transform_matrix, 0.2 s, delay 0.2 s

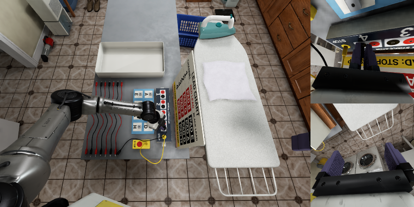R 355 -376 477, 0 0 -100, 0 -100 0, 94. L 382 32 68, -10 -45 -89, 98 -21 0, 11. Head 17 69. Camera 213 17 849, 34 11 -93, 30 -96 0
right matrix: 1.000 0.001 0.000 0.355 0.001 -1.000 0.001 -0.376 0.000 -0.001 -1.000 0.477; gripper: 0.094
left matrix: 0.188 0.977 -0.100 0.382 0.865 -0.213 -0.454 0.032 -0.465 -0.001 -0.885 0.068; gripper: 0.011
head: 0.301 1.201

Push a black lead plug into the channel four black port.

right matrix: 1.000 0.001 0.000 0.355 0.001 -1.000 0.001 -0.375 0.000 -0.001 -1.000 0.477
left matrix: 0.188 0.977 -0.098 0.382 0.867 -0.213 -0.450 0.032 -0.460 -0.001 -0.888 0.058; gripper: 0.000
head: 0.303 1.201
